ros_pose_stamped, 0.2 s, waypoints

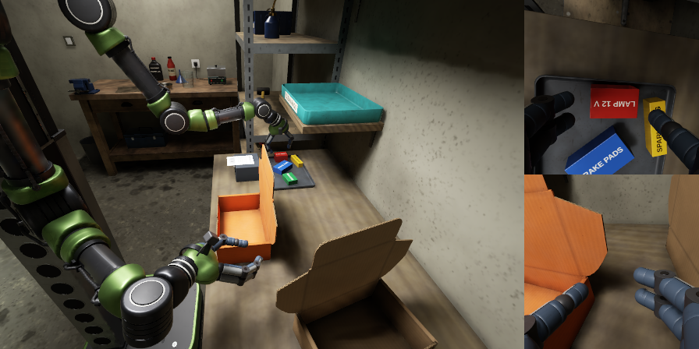R 475 -285 141, 87 37 -34, 38 -92 -3, 44, tips 0 -31 145, 12 30 147, -12 30 147. L 679 370 78, 13 18 -98, 99 2 14, 72, tips 0 45 146, 12 -44 147, -12 -44 147. Base. Camera 453 -649 599, 12 83 -55, 99 -13 1
right_pose: {position: {x: 0.4755, y: -0.2847, z: 0.1410}, orientation: {x: -0.804, y: -0.150, z: -0.562, w: 0.123}}
right_gripper: {position: 0.0443}
right_thumb: {thumb_x: 0.0000, thumb_y: -0.0314, thumb_z: 0.1454}
right_index: {index_x: 0.0115, index_y: 0.0297, index_z: 0.1469}
right_middle: {middle_x: -0.0115, middle_y: 0.0302, middle_z: 0.1468}
left_pose: {position: {x: 0.6790, y: 0.3703, z: 0.0776}, orientation: {x: -0.690, y: -0.715, z: -0.110, w: 0.015}}
left_gripper: {position: 0.0723}
left_thumb: {thumb_x: 0.0000, thumb_y: 0.0454, thumb_z: 0.1459}
left_index: {index_x: 0.0115, index_y: -0.0444, index_z: 0.1470}
left_middle: {middle_x: -0.0115, middle_y: -0.0436, middle_z: 0.1469}
base: {forward: 0.0000, left: 0.0000, turn_left: 0.000}

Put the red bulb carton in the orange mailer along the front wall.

right_pose: {position: {x: 0.4759, y: -0.2847, z: 0.1407}, orientation: {x: -0.804, y: -0.149, z: -0.562, w: 0.123}}
right_gripper: {position: 0.0440}
right_thumb: {thumb_x: 0.0000, thumb_y: -0.0317, thumb_z: 0.1454}
right_middle: {middle_x: -0.0115, middle_y: 0.0299, middle_z: 0.1473}
left_pose: {position: {x: 0.6884, y: 0.3705, z: 0.0638}, orientation: {x: -0.689, y: -0.716, z: -0.111, w: 0.017}}
left_gripper: {position: 0.0728}
left_thumb: {thumb_x: 0.0000, thumb_y: 0.0457, thumb_z: 0.1459}
left_index: {index_x: 0.0115, index_y: -0.0447, index_z: 0.1470}
left_middle: {middle_x: -0.0115, middle_y: -0.0440, middle_z: 0.1469}
